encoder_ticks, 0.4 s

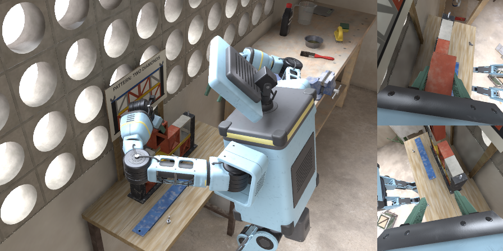R joints 79 75 -53 118 -68 77 -38, 399 -277 315, 11 56 -82, 98 -18 0, 68. L joints 104 33 -86 92 -72 67 -34, 499 45 293, 0 -54 -84, -100 1 0, 50. Torso joints 494. Base. Camera -373 1205 1453, 41 -67 -62, -85 -53 1
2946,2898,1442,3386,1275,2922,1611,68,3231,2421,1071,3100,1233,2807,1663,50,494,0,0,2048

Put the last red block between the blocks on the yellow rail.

2945,2898,1442,3386,1275,2921,1611,68,3215,2424,1065,3104,1221,2793,1658,40,495,0,0,2048
